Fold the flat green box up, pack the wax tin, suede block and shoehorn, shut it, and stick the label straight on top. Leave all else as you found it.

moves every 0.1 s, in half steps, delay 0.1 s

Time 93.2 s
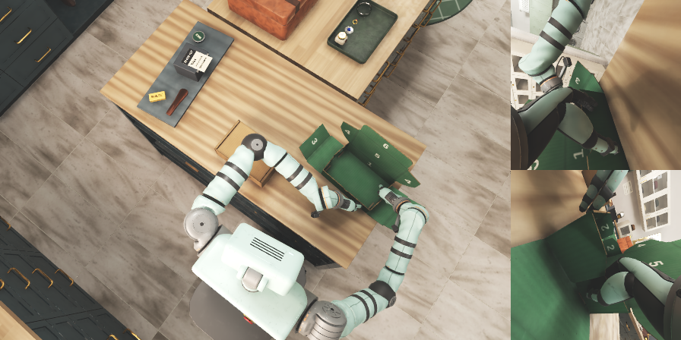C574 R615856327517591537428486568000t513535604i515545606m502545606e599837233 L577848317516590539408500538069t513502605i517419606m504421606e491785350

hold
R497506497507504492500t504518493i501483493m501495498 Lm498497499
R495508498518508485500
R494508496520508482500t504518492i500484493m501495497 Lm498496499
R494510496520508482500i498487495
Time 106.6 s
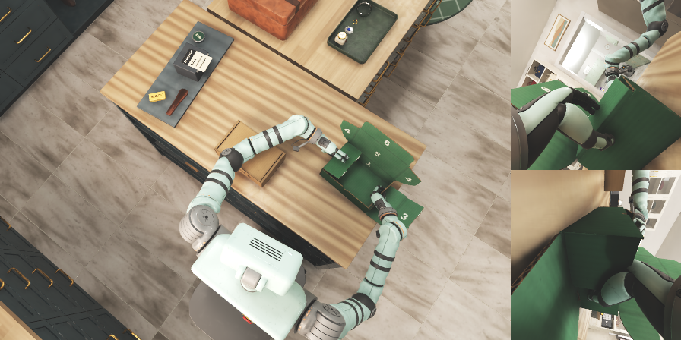C574 R613856327546568557434483573000t509534604i518542605m501544605e585851223 L571842358557579478439559554051t512493604i518430605m504429605e468821352

L505516496517500519500t501499500i500502500m500503500
L503516497518500520500t501492500i500504500m500502500
L503514497519500522500t501492500i500505500
L503514497519500522500t501492500i500505500m500502500
L504514498518500520500t501493500i500505500m500503500
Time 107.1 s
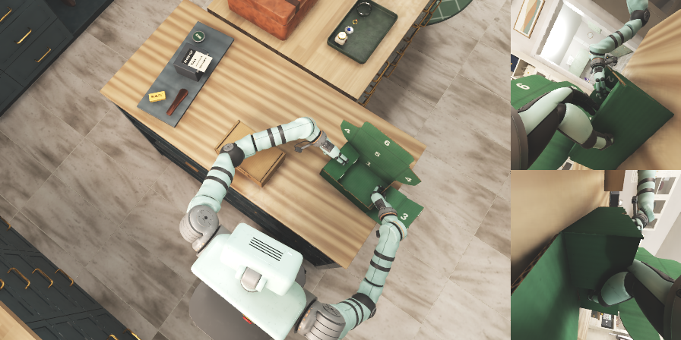C574 R613856327546568557434483573000t509534604i518542605m501544605e585851222 L571846358541591492431537561044t512489604i517432605m504432605e471814355

L504516498518500520500t501493500i500504500
L501518497518500520500i500504500m500503500
L500518500514500516500t500494499i500504499m500503499
L498518501509500511500t500493499i500505499m500503499
R504508498 L498518501506500508500t500492499i500505500m500504500
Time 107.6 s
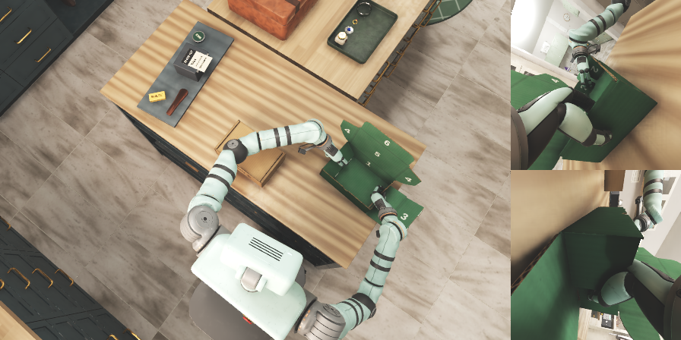C574 R613856327546568557434483573000t509534604i518542605m501544605e585851223 L570850359527596505426517565035t512484604i517437605m504436605e474810355

R504506498 L499516503505500506500t501492499i500505500m500503500
R504504498 L499512503t501492499i500506500m500503500
R504502498 L496510502499500498500t501491498i500508498m500504499
L495510502496500495500t501491498i500509498m500505499
L495508504495500494500t501490498i500509498m500505499
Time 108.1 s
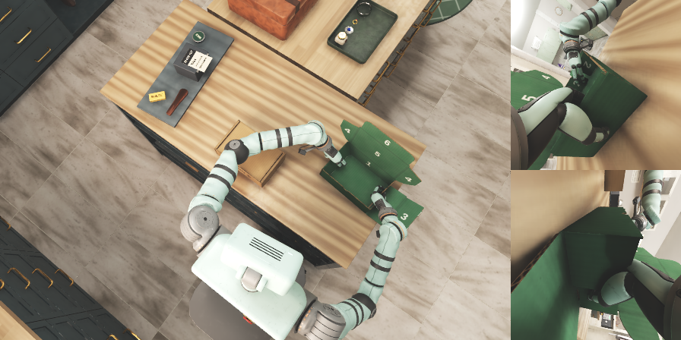C574 R613855327546568557434483573000t509534604i518542605m501544605e585851222 L569854360523597508426512566025t512478603i517441605m504440605e474810355

L493504503498498481500t501490498i500509498m500505499
L491504504500496471500t501490498i500510498m500505499
Rt506531484m503488493 L493502503502496479500t502489497i500511497m500506498
R503502501 L496500502500498491500t502489497i499513497m500508498
Rm502487491 Lt502489497i499514496m500509497
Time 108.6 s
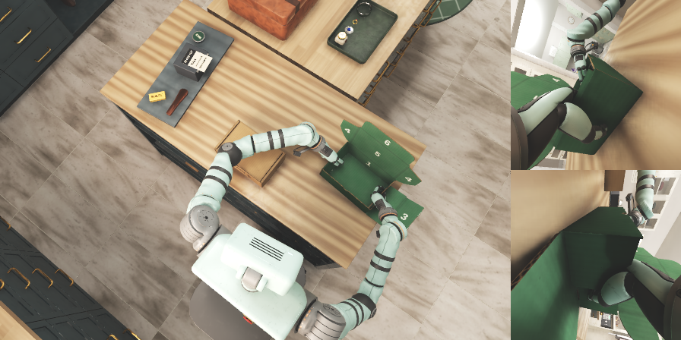C574 R613855327546568557434483573000t509534604i518542605m502544605e585851222 L569855360538592507427525564019t512473603i518442605m504441605e467817355

R502502499t505530483m499484489 Lt502488497i499514496
Lt502487496i500514496
Rt505531483m500486491 Lt503486495m500508497
Lt503484495i499516495m500510497
L500498500t503483494i499516494
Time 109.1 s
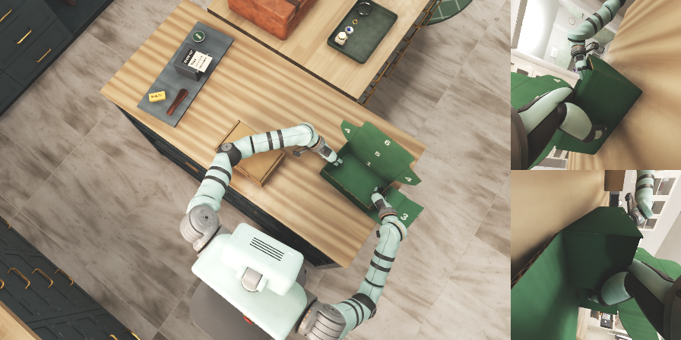C574 R613855327546568558434483573000t509534604i518542605m504544605e585851222 L568855361539592507428526564015t512472602i518444605m504443605e467817354

Lt503482494i499517494m500510496
Lt503481493m500510496
Li499517494
Lt504483494i499515494
Lm501509496
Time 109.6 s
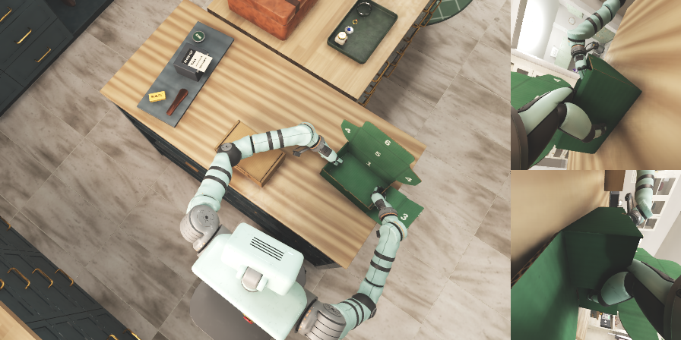C574 R613855327546567558434483573000t509534604i518542605m504544605e585851222 L569855361539592507427525564012t511471603i517447605m503445605e467817354

Lt504484494i500514495
L499496498t502492498i500507498m500504499
L499494498t500502501i500498501m500499501
Lt502498500i500503499m500502499
L500494500t502490498i500508498m500505498
Lt503485495i500511496m500507497
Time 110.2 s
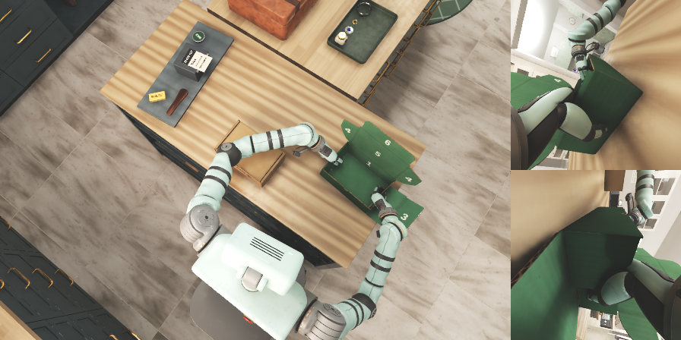C574 R613855327546567558434483573000t509534604i518542605m504544605e585851222 L569855361539592507428526564016t512473604i518445605m504444606e467817355

hold
Lt502483494i499512496m500507498
Lt503479492i499514495m500508497
L499496498i499515495
Lt503479491m501508497
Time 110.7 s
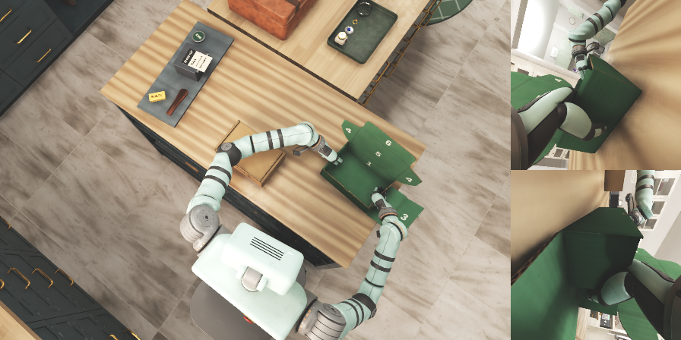C574 R614855327546567558434483573000t509534604i518542605m504544605e585851222 L568854361539592507427526564010t512470603i518448605m503446605e467817355

Lt504477489i499516493m501509496
Lt503480491i499514494m500508496
Lt504477489i498516493m500509496
Lt504474487i498518492m500510496
Lt505472485i498520491m501511495
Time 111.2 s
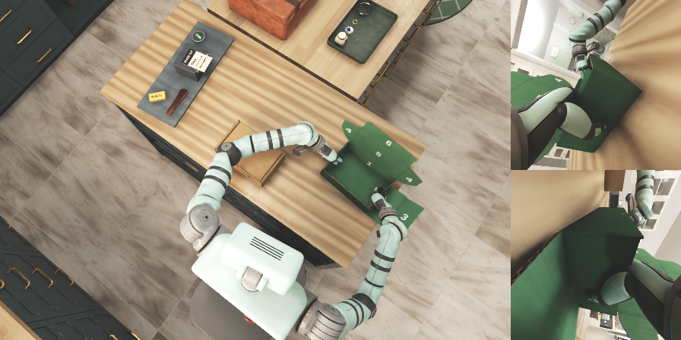C574 R614855327546567558434483573000t509534604i518542605m504544605e585851222 L568854361539592507427526564009t512469603i518448605m503447605e466817355

hold
Lt504474486i497518491
L500498496t501487495i494507497m499503499
L500500496t499501500i495497501m499498501
Lt499501500i496496501m499497501
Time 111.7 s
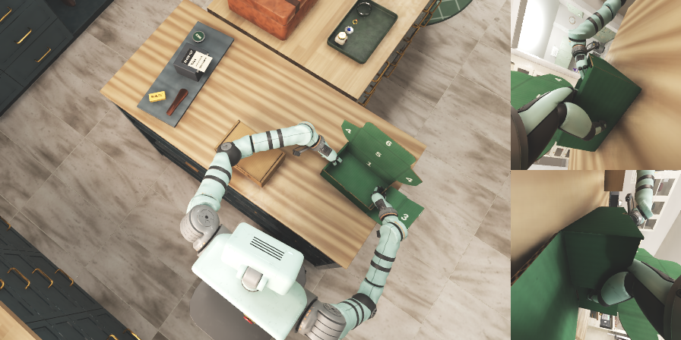C574 R614855327546567558434483573000t509534604i518542605m504544605e585851222 L568855361539592507427526564007t512469603i521451604m504448605e466817355

Rt506531483m500486491 Lt499502500i500497500m500497500
Lt500501500i500497500m500497500
Lt500502500i499498500m500499500
Rm501487492 Lt501498500i497503499m500503499
L497496499t502492498i497508498m500506498
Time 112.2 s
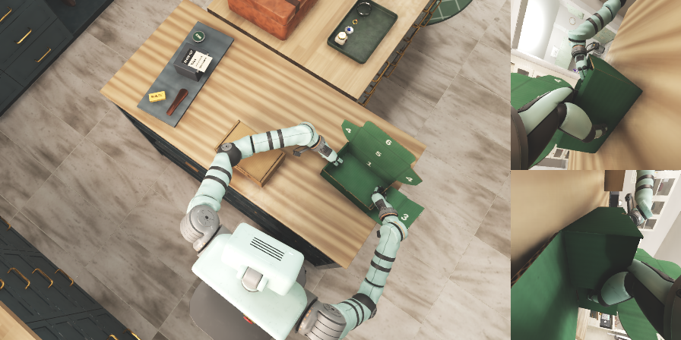C574 R614855327546567558434483573000t509534604i518542605m503544605e585851222 L569855361539592507428526564016t512473603i520445605m504444605e467817354

Rm501488493 Lt502485496i497512497m500507498
Rm502490494 Lt502483494i498512496m500507498
Lt502482493i499512496m500506498
Rm500486492 Lt503481492i500512495m500506497
Rm499484489 L501494497t503478490i500514494m500507497
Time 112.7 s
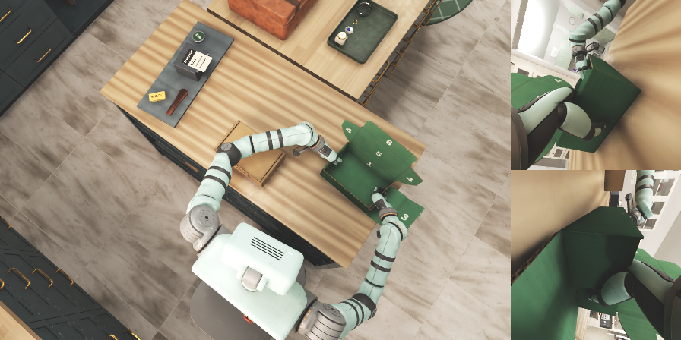C574 R614855327546567558434483573000t510534604i518542605m506544605e585851222 L568855361539592507428526564006t512469603i518451604m503448604e466817355

Lt504475487i499516493m500508496
Rt507531484m500487492 Lt504473485i498517492m500509496
Rm501489494
Lt505472485i498517492m501510496
Lt505473485
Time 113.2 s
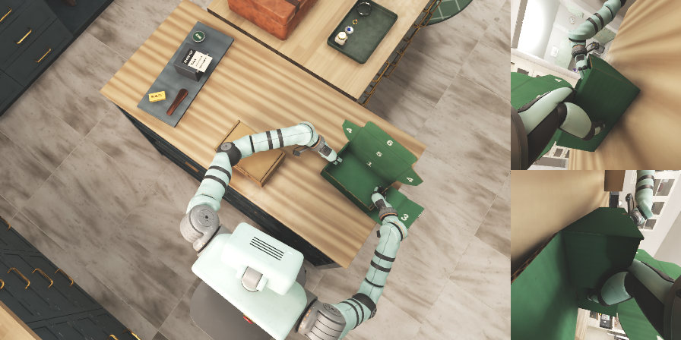C574 R614855327546567558433483573000t509533604i518542605m504544605e585851222 L568854361539592507427525564004t511467602i518452604m503449604e466817355

Rt507531483m501488492
R499498498500500500500 Li493514494
hold
Rm502490495
Li498517491
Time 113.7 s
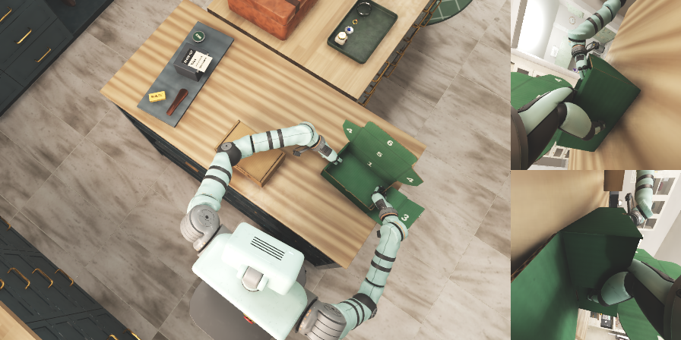C574 R614855327546568558434483573000t509533604i518542605m502544605e586851222 L569854361539592507427525564003t511467602i517452604m504450605e466817355

hold
R497496499500500500500m500486491
hold
hold
Rm500487492
Rt504523490i498485493m500491495 L497498499t504475487i497514493m500508496
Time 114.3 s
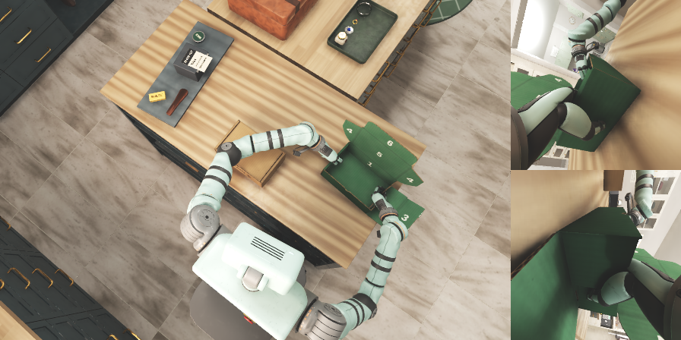C574 R614855327546568558434482573000t510533604i518542605m504544605e585851222 L569854361539592507427526564003t511467602i519453604m504450605e466817355

Rt501507498i499496498m500497499 L499508498t503480491i498510495m500506497
Rt500499500i500501500m500501500 L498516496t503486495i499507497m500504498
R499498498t501499500i501501500 L498516496t503493498i501504499m500502499
Rt500499500i501501500m500502500 L498520496
Rt500498499i500502499m500502499 L499522498
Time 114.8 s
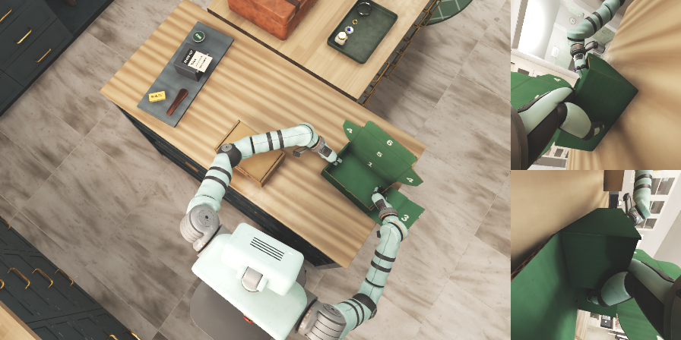C574 R614855327546568558434483573001t509531605i518544606m504545606e585851222 L569856361539592507427526564005t509467602i518451604m503449605e467818354

Rt501495499i500509500m500506499 L499524498t504492498i499506498
Rt502493500m500506500 L499526498
Rt503495500i500506500 L500528500t504492498i499504498
Rt502499501 L500528500t505493498
Rt501501500m500501500 L500528500
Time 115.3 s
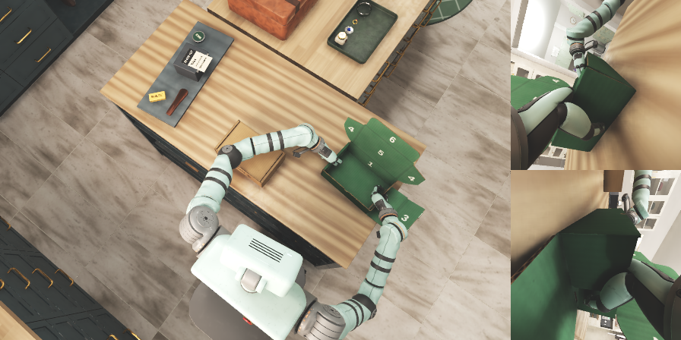C574 R613855326546568558434483573014t512525604i518552605m504552605e586851222 L569857360539592506427526563005t509468603i517452604m503449605e468819353

Li500504499
hold
Lt504493498m501502499
Ri499500500 Li500503499
L498528501
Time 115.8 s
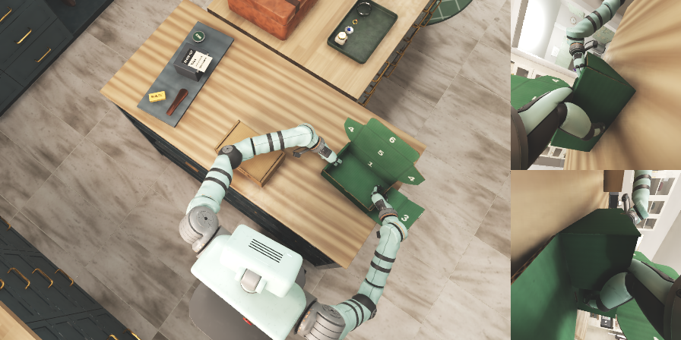C574 R613855326546568558434483573014t512526604i518552605m504552605e586851222 L569857360539592506427526563006t509469603i517452604m503449604e468819353

L498530501
L498532501
hold
L500532500
hold
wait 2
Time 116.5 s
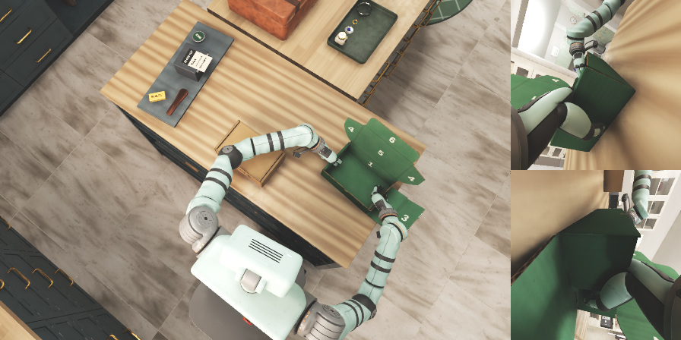C574 R613855326546568558434483573014t512526604i517552605m504552605e586851222 L569857360538592506427526563006t509469603i517452604m504449604e468819353

Rt500496500i500504500m500504500 L498522501
R501496502t500492500i500508500m500508500 L498512501
R495484494503498497500 L500510500
R488468483504498498500
R483450473497498508500m500502500
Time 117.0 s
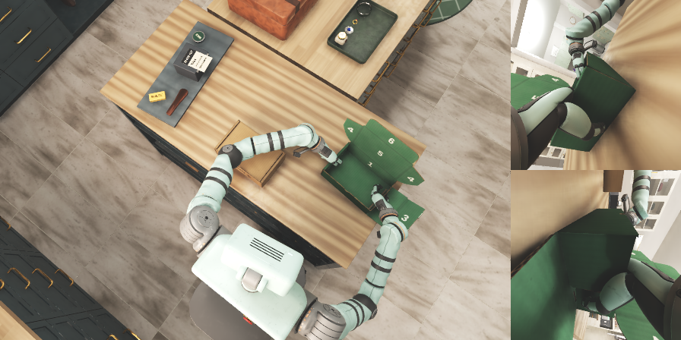C574 R613854326546567558433483572026t512520604i517559605m503559605e586851221 L569857360538592506427526564006t510469603i517451604m504449604e467819354

R485440467490496516500
R491436465487492524500
R497440464486492528500t501501500i500501500e550454490
R512454459488490532500i500499500m500499500e542458485
R534468454492490535500e534464478
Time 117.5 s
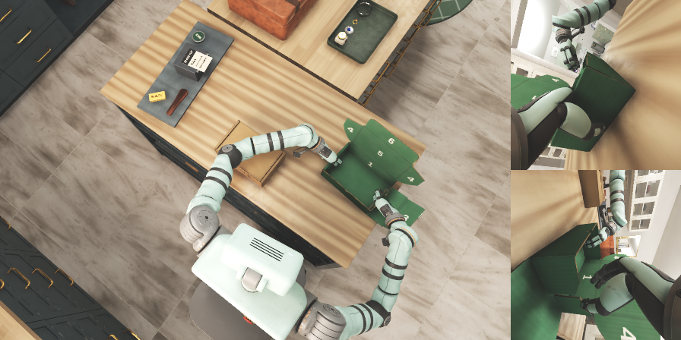C574 R610839317532578554433478571030t512518604i517561605m503561605e596843217 L569857360539592506427526564006t510469603i517451604m504449604e467819354

R557488447500490533500e521476473
R575508442504490533500e510486473
R581516441507492534500
R582516443509492533500
R582518443506492532500
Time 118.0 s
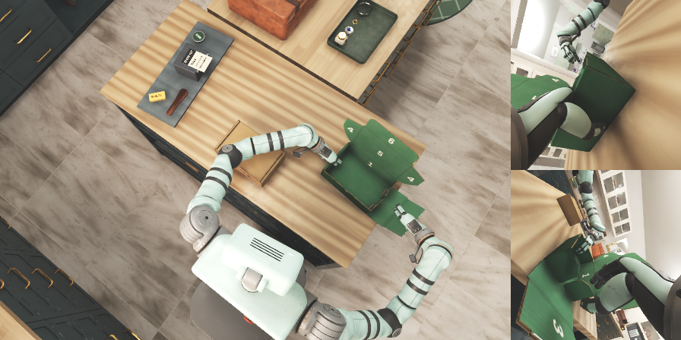C574 R625837302500583556437456564028t513519604i517559605m503560605e602836210 L569857360539592507427526564006t510469603i517451604m504449604e467819354

R573520449505492531500t500502500i500498500m500498500
R538528478506494522500t500503500i500499500m500499500
R498536510501496513500t500501500m500498500
R474538530t500502500i500499500
R468532532t500506499i500496500m500498500
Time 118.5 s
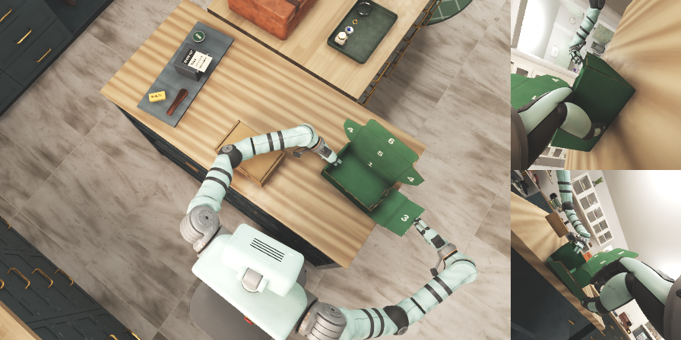C574 R638844293476576560446438557025t513521604i517558605m504558605e605832214 L569857360539592507427526564006t510469603i517451604m504449604e467819354

R479516521t500501500i501500500m500499500
R492504506t500499500i500501500m500501500
Rm500501500
hold
hold
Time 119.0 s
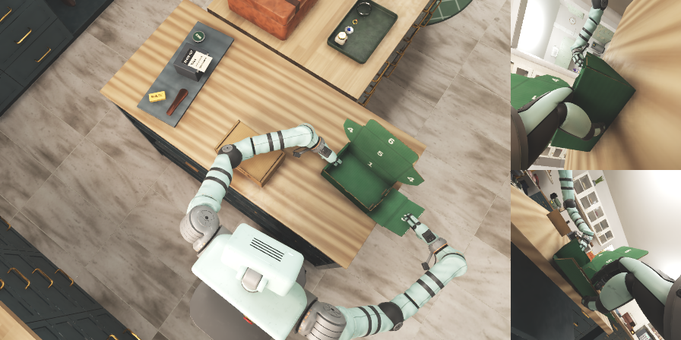C574 R634849298476577559446439558023t513522604i517558605m504558605e603835216 L569857360539592506427526564006t510469603i517451604m504449604e467819354

hold
hold
R497496499
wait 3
Rt500504500i500496500m500495500
R498496501501502502500
R497494499499502503500t500504500i500496500m500495500
Rt499500500i501500500m500499500
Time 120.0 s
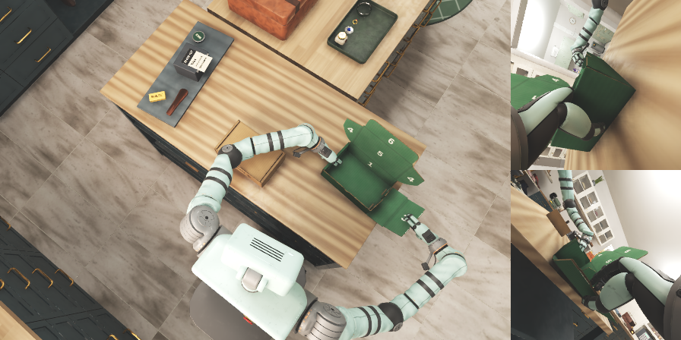C574 R634849298476576560447438558018t513524604i517555605m504554605e602835215 L569857360539592506427526564006t510469603i517451604m504449604e467819354

R497496499t500504499i500497499m500499499
R497496499t500503500i500496500m500496500
R497496499498500501500
Rt500502501i500497501m500496501
Rt500503500i500496500m500495500
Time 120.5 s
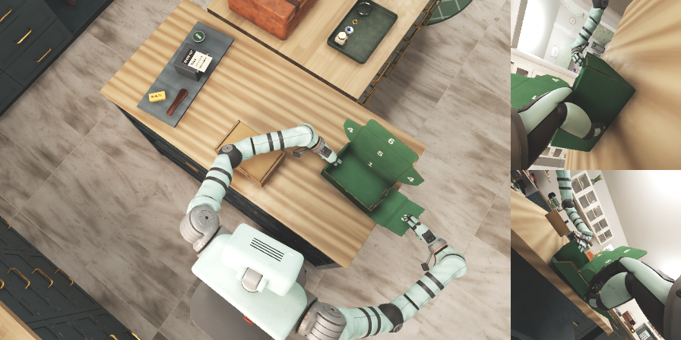C574 R633848297476577559448438559010t513528604i518551605m504550605e603835214 L569857360539592506427526564006t510469603i517451604m504449604e467819354

Rt500504500i500495500m500495500
Rt500505500i500494500m500494500
Ri500495500
Rt500502499i500498499m500499499
Rt501508497i500496498m500498498
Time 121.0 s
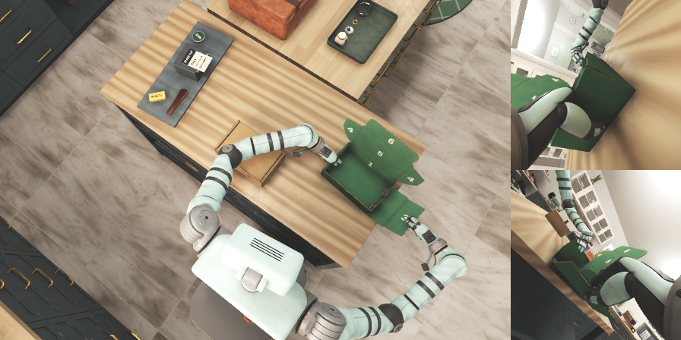C574 R633848297475577559448438559001t513530605i518545606m503544606e603835214 L569857360539592507427526564006t510469603i517451604m504449604e467819354

Rt501513495i499494497m500496497
R499496503499500498500t501513495i499493497m500495497
R491484509491500491500t501513495i499492496m501494497
R483474516481502482500i500492497
R481474520475502479500i500493497
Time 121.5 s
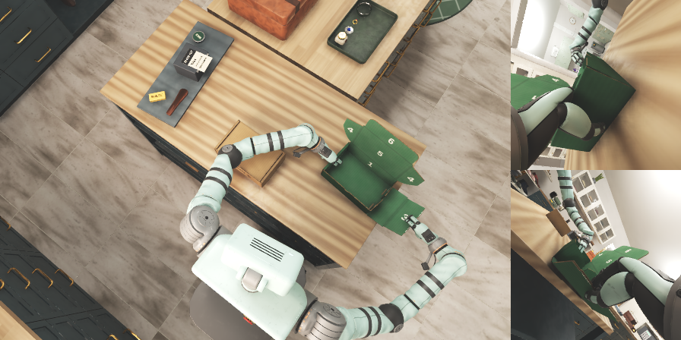C574 R632847298478579557446442560000t513532604i517544605m503544605e603834214 L569857360539592507427526564006t510469603i517451604m504449604e467819354

R477478522475500479500m500495498
R477480522475500479500
R477484522475500479500
R476488524475500479500
R475490527475500479500
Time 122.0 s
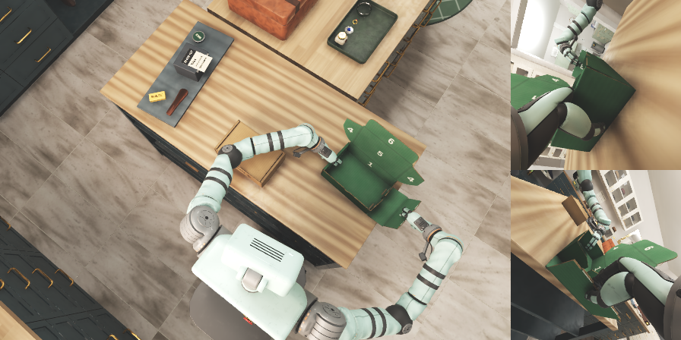C574 R628842303497593536437470572000t512532604i518543604m504544605e608827214 L569857360539592507427526564006t510469603i517451604m504449604e467819354

R473494528476498480500
R473496528476498480500
R471500529477500478500
R472502526477500480500
R481498520485500487500t502512496i499495498m500493497
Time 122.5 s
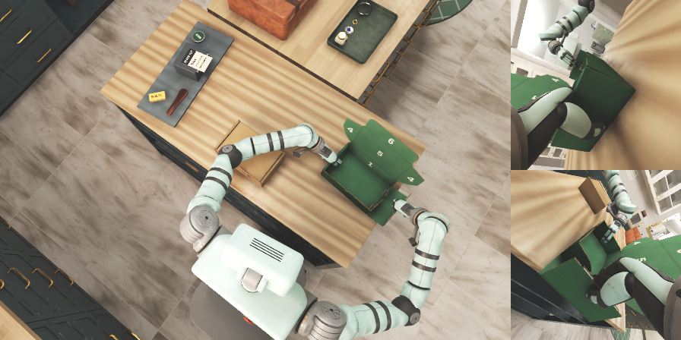C574 R621841309517598512434502575000t513533604i518543604m504544606e612819223 L569857360539592506427526564006t510469603i517451604m504449604e467819354

R488490512
R491476509503500503500
R491464509508500507500
R488460512511500510500
R485462516514500511500e496504511
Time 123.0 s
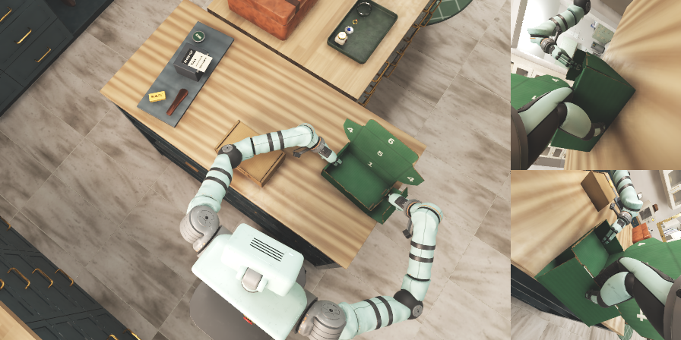C574 R618836312521598508434507575000t512533604i517544605m503545606e613816227 L569857360539592507427526564006t510469603i517451604m504449604e467819354

R481466520515500513500
R475472522515500513500t503511496m501492495
R472480526512500512500
R472486526512500512500
R480490518
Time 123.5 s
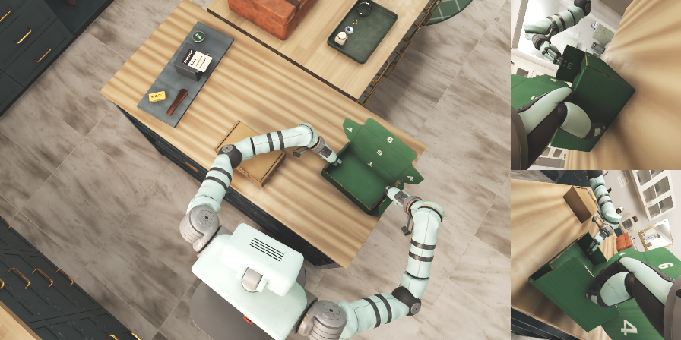C574 R611828319508597522434489574000t512533604i517544605m504545606e611818230 L569857360539592506427526564006t510469603i517451604m504449604e467819353

R489496509
R495498504
R500498500t502508497i500495498m500493496
R516504486503500501500t501503499i500498499m500498499
R533510472503498503500t500499500i500501500m500501500
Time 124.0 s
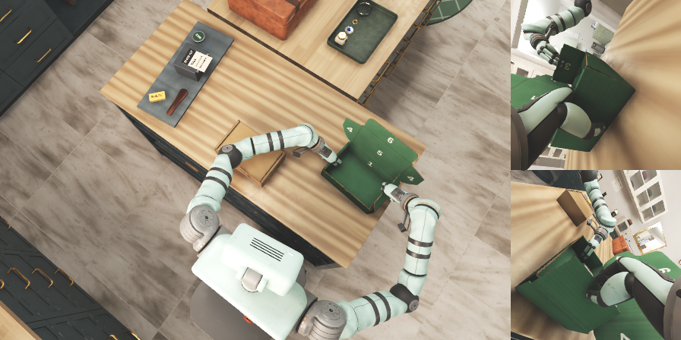C574 R609827321506597524434486574000t512533604i517544605m505545606e611818230 L569857361539592506427526564006t510469603i517451604m504449604e467819353

R543512465t500499500m500501500
R545512464501498502500t500498500i500502500m500502500
R543512465503496501500t500498500i500503500m500502500
R540504466503496503500t500498500m500502500
R534480469505498506500t500492500i500508500m500509499
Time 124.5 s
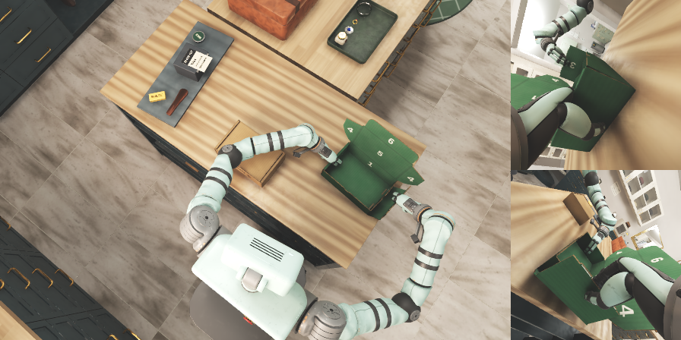C574 R620831312504596527433483572004t513530604i517547605m505548606e611819223 L569857360539592507427526564006t510469603i517451604m504449604e467819353

R529460471509500509500t500497500i500503500m500504499
R533468467512500512500t500492500i500507500m499507499e503498483
R543490459512500512500t500496501i501504501m499502500e497510479
R538520463512500512500t500491501i501509501m499507500
R526546475511500510500t500488500i500512500m500511500
